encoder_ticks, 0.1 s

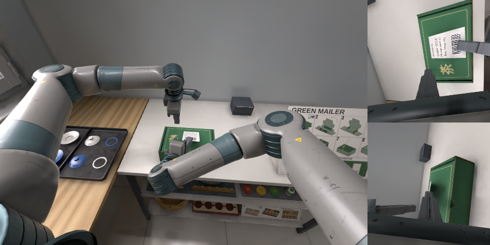R joints 84 -14 -117 107 20 -112 31, 569 167 125, 94 0 -34, -34 -8 -94, 0. L joints 90 45 -92 108 -105 86 -11, 644 255 149, 24 7 -97, -93 -26 -25, 0. Torso joints 655. Base. Head 20 41. Camera 135 32 628, 70 26 -66, 35 -94 0
3001,1885,715,3261,2271,773,2402,0,3076,2561,1006,3280,854,3027,1926,0,655,0,0,2048,2280,2515

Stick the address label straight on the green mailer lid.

2981,1882,696,3250,2256,777,2410,0,3060,2493,1005,3236,838,3024,1952,0,655,0,0,2048,2280,2515
